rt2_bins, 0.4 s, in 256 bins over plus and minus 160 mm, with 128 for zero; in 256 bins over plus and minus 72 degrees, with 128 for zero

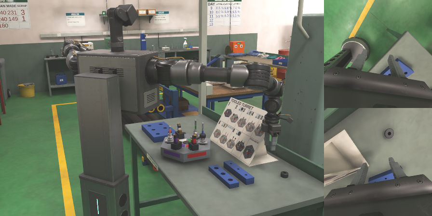R 344 -668 143, 0 0 -100, -81 -58 0, 58. L 469 400 232, 0 0 -100, 96 -27 0, 58. Base. Camera -1162 -922 751, 84 48 -27, 49 -87 -2

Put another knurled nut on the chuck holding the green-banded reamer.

0 119 80 84 128 128 159 120 128 128 128 128 128 128 122 128 128 128
